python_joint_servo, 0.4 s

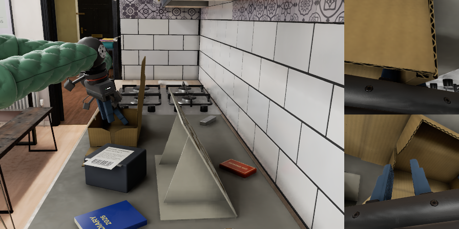R joints 87 55 -82 123 -96 84 -147, 677 -187 115, 18 13 -97, -58 81 0, 28. L joints 83 36 -92 124 46 -89 86, 710 42 32, 57 3 -82, 2 100 6, 13. Torso joints 655. Base. Camera 826 -1186 414, 5 96 -28, 100 -5 1
right.servo_j([1.520, 0.953, -1.433, 2.150, -1.671, 1.471, -2.565])
right.gripper.move(0.028)
left.servo_j([1.452, 0.635, -1.608, 2.160, 0.810, -1.547, 1.507])
left.gripper.move(0.013)
torso.move(0.655)
base.move(0.000, 0.000, 0.000)

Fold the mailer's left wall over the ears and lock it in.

right.servo_j([1.520, 0.956, -1.432, 2.154, -1.672, 1.471, -2.563])
left.servo_j([1.450, 0.635, -1.616, 2.168, 0.773, -1.549, 1.517])
left.gripper.move(0.012)
